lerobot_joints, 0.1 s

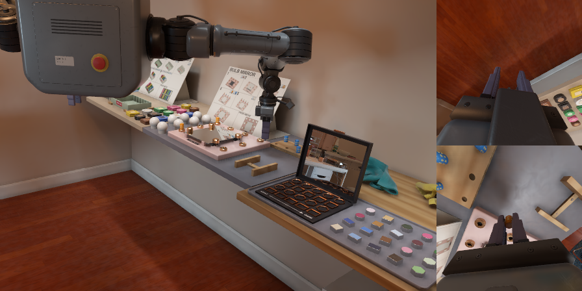R joints 100 87 -116 102 -74 -3 19, 356 -543 83, 0 -1 -100, -100 9 0, 17. L joints 112 43 -126 105 -66 10 -128, 480 270 141, 0 0 -100, 99 -12 0, 38. Torso joints 493. Base. Camera -1100 -422 543, 94 4 -33, 6 -100 5
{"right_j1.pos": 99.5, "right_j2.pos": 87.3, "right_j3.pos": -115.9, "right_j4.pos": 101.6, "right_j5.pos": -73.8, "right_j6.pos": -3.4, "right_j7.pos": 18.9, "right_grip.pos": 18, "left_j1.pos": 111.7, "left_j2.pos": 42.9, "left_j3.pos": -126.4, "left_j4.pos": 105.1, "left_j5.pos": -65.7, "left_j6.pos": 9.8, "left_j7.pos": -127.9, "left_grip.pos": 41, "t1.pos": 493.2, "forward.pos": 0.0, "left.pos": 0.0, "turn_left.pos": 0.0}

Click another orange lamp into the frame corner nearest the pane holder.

{"right_j1.pos": 98.1, "right_j2.pos": 87.7, "right_j3.pos": -114.6, "right_j4.pos": 111.0, "right_j5.pos": -74.5, "right_j6.pos": -5.7, "right_j7.pos": 27.5, "right_grip.pos": 0, "left_j1.pos": 111.7, "left_j2.pos": 42.9, "left_j3.pos": -126.4, "left_j4.pos": 105.1, "left_j5.pos": -65.7, "left_j6.pos": 9.8, "left_j7.pos": -127.9, "left_grip.pos": 41, "t1.pos": 493.2, "forward.pos": 0.1, "left.pos": 0.0, "turn_left.pos": 0.0}
